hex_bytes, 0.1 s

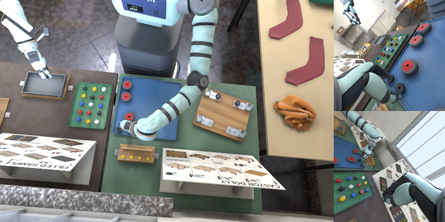R -420 847 430, 6 98 -16, 37 -17 -91, 0, tips 12 34 104, 18 42 105, 4 41 105. L -112 1019 260, 0 100 0, 94 0 -33, 24, tips 13 -14 105, 13 -65 106, 5 -36 62. Base. Camera 1065, 6 94 32, 100 -6 0

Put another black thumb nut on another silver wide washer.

800800800800800800FFF80080080080080080080080080080080D863800800800B3B800800800800800800800800800800800800
